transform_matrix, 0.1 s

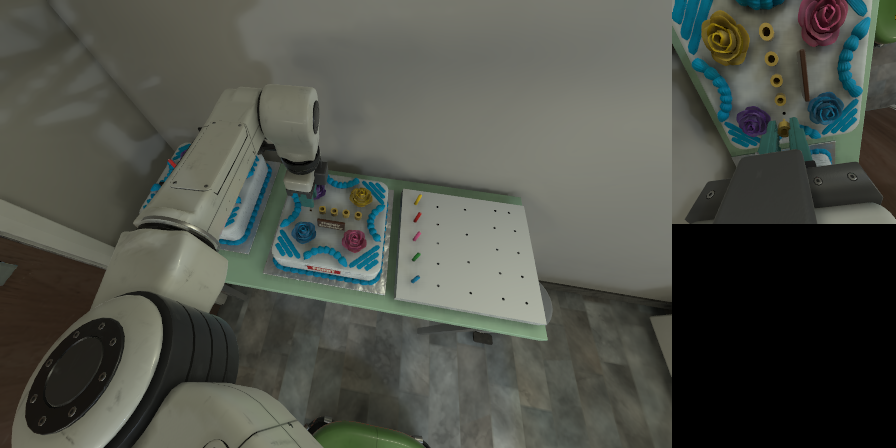R 786 319 108, 0 0 -100, -100 1 0, 17. Base. Head 10 64. Camera 503 206 579, 43 8 -90, 17 -99 0
matrix: -0.006 -1.000 -0.003 0.786 -1.000 0.006 -0.005 0.319 0.005 0.003 -1.000 0.108; gripper: 0.017
base: 0.000 0.000 0.000
head: 0.173 1.116

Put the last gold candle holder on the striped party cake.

matrix: -0.005 -1.000 -0.001 0.786 -1.000 0.005 0.000 0.320 0.000 0.001 -1.000 0.105; gripper: 0.015
